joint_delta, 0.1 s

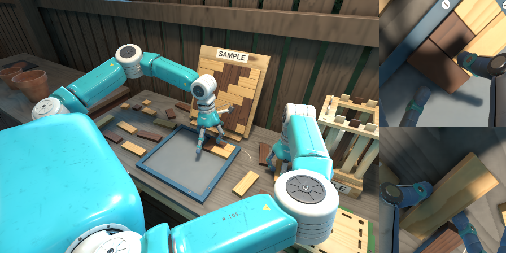R joints 96 46 -81 65 100 -88 -82, 598 -227 30, 0 0 -100, -52 86 0, 32, tips 0 -23 123, 92 0 112, 0 22 123, -94 0 111. L joints 111 35 -92 84 -69 70 -3, 506 22 47, 5 -15 -99, 33 -93 15, 43, tips 0 28 123, 96 0 109, 0 -28 123, -91 0 113. Torso joints 292. Base. Camera 84 -448 588, 45 65 -60, 81 -59 -4

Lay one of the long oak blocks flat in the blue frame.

R513504510519504483451485t500504499i498500502m500494498r505500504 L530533475541520503579499t500499500i500500500m500500500r497500497 B500500500
